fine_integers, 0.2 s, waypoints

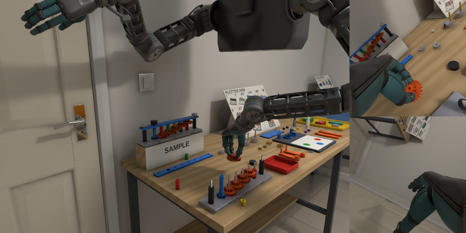R 744 -135 534, 53 -72 -44, 75 64 -15, 96, tips 15 -12 123, 21 106 124, 4 106 125, -13 107 122. L 184 44 87, 1 0 -100, 21 98 0, 20, tips 15 -29 124, 24 -65 126, 6 -63 125, -10 -42 57. Base. Camera 923 579 451, -62 -75 -23, -77 64 -2
74446,-13514,53422,7901,19474,-6856,9600,1495,-1202,12307,2112,10564,12424,394,10632,12533,-1255,10667,12163,18363,4376,8706,3352,31153,-50,2042,1516,-2875,12410,2404,-6526,12561,601,-6308,12547,-1017,-4233,5684,0,0,0

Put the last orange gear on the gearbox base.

74455,-13503,53405,7903,19475,-6863,9600,1492,-1200,12307,2112,10562,12425,393,10631,12533,-1256,10666,12164,17888,8712,10507,4200,31099,39,510,1623,-3831,12135,2293,-5874,12383,602,-5935,12354,-1017,-4331,5621,-5,-1,-1
